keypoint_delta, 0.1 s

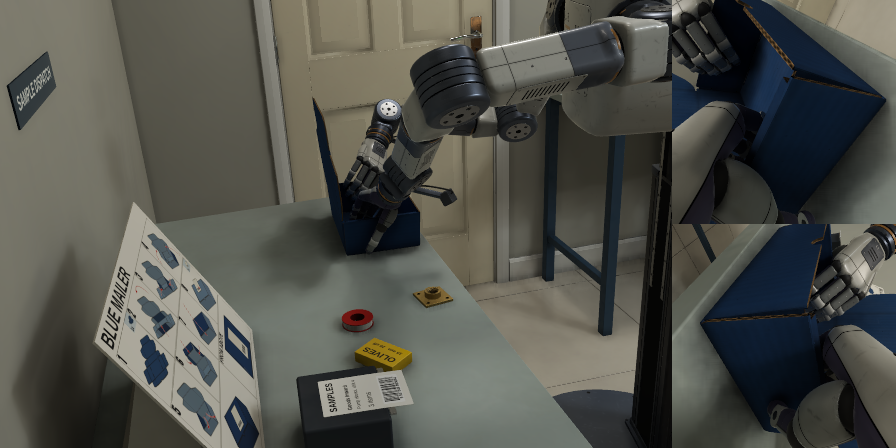R -6 604 1591, -62 76 -20, 19 -10 -98, 4, tips 16 41 121, 20 60 123, 4 60 124, -12 61 121, -28 63 109. L 14 619 1371, -46 89 -3, 3 -2 -100, 57, tips 15 -11 125, 21 -82 125, 4 -83 125, -13 -83 122, -27 -86 109. Base. Camera 1440, -3 39 92, 100 9 0

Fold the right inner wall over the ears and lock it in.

R498507500499498494497499503t499513495i501490497m500492496r500495498l501498500 L501511501502499491503503500t499499500i505495501m500500500r500500500l499501500 B500500500
